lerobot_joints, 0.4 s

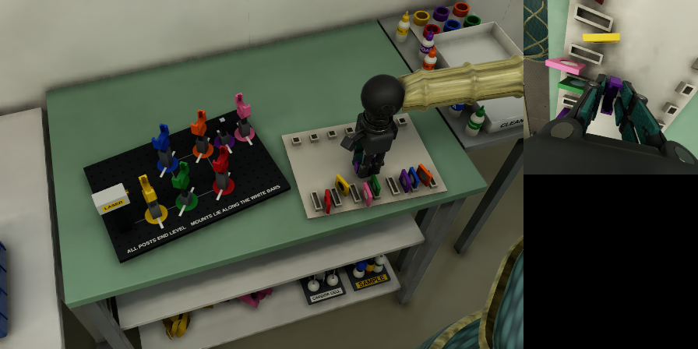R joints 115 54 68 122 101 82 -12, 617 -215 847, 1 -1 -100, 97 -25 1, 26. Torso joints 461. Camera 82 354 1849, 51 -27 -81, -49 -87 -1
{"j1.pos": 115.3, "j2.pos": 54.2, "j3.pos": 68.0, "j4.pos": 121.8, "j5.pos": 101.3, "j6.pos": 82.2, "j7.pos": -11.6, "grip.pos": 23, "t1.pos": 460.9}

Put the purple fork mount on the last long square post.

{"j1.pos": 115.4, "j2.pos": 54.3, "j3.pos": 68.0, "j4.pos": 121.8, "j5.pos": 101.3, "j6.pos": 82.2, "j7.pos": -11.7, "grip.pos": 9, "t1.pos": 460.9}
